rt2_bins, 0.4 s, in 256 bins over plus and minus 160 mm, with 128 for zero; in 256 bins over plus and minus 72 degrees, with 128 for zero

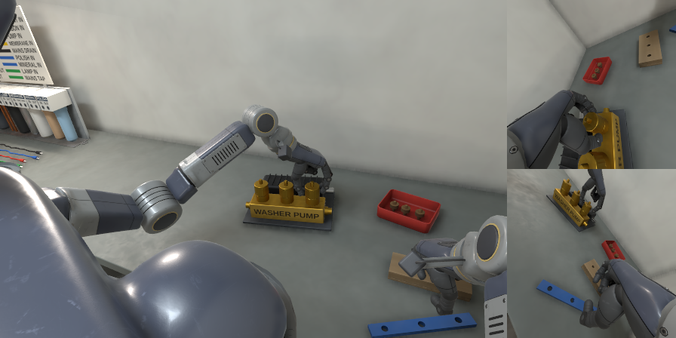R 447 -338 96, 0 0 -100, 84 54 0, 22, tips 17 21 107, 17 72 108, 6 44 74, -10 40 66, -21 39 59. L 638 -36 102, 0 0 -100, -70 72 0, 39, tips 15 -20 124, 24 -74 125, 5 -74 125, -10 -42 57, -22 -41 51. Base. Camera -1 -334 594, 69 51 -51, 54 -84 -11

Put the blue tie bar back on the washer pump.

0 128 128 128 128 128 128 198 128 128 128 128 128 128 128 128 128 128 128 128 128 128 128 128 127 127 127 128 211 143 128 128 128 128 127 128 128 127 128 128 129 133 128 129 132 128 128 128
